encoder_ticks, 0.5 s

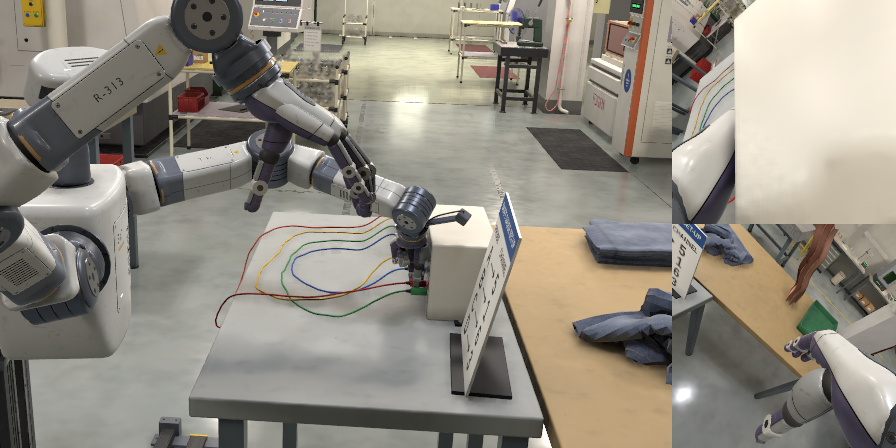R joints 12 124 22 79 121 -90 3, 400 -488 1313, 0 0 -100, 100 0 0, 96, tips 15 -12 123, 21 106 124, 4 106 125, -13 107 122, -28 104 102. L joints 101 21 -119 56 78 -90 119, 709 292 908, 7 0 -100, -10 -99 -1, 8, tips 12 -35 124, 24 -58 125, 6 -59 125, -10 -43 56, -22 -42 51. Torso joints 612. Base. Camera 327 -1346 1562, 12 95 -30, 99 -11 3
2189,3456,2300,2951,3425,1028,2083,96,15,-12,123,21,106,124,4,106,125,-13,107,122,-28,104,102,3200,2283,699,2683,2931,1022,3406,8,12,-35,124,24,-58,125,6,-59,125,-10,-43,56,-22,-42,51,612,0,0,2048

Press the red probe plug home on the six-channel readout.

2178,3458,2301,2946,3426,1033,2080,96,15,-12,123,21,106,124,4,106,125,-13,107,122,-28,104,102,3184,2253,704,2620,2931,1032,3376,0,19,-67,109,21,-41,118,5,-43,117,-10,-43,55,-22,-42,51,612,0,0,2048
